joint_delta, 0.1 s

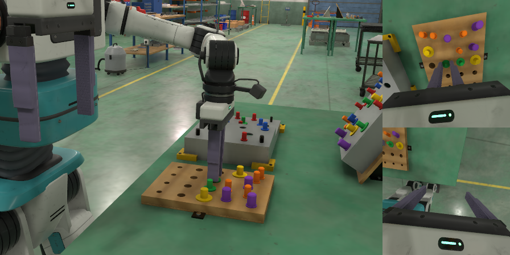R joints 119 78 -89 132 115 -107 58, 289 -309 244, 0 0 -100, 0 -100 0, 128. L joints 76 22 -84 98 -103 92 -106, 433 57 38, 0 0 -100, 0 -100 0, 23. Torso joints 389. Base. Camera 618 -824 413, -25 92 -29, 96 27 3

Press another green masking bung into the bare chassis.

L500501500501499500500477 B500500500
